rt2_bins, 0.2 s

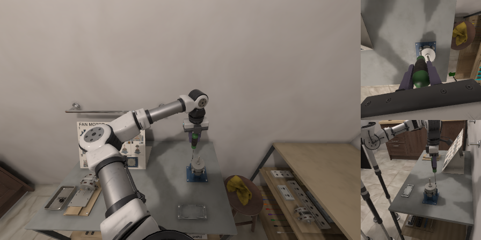R 666 -190 270, 0 0 -100, -8 -100 0, 29. Base. Camera 255 -20 707, 79 -19 -58, -23 -97 0

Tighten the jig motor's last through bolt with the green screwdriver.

0 128 128 128 128 128 219 255 128 128 128
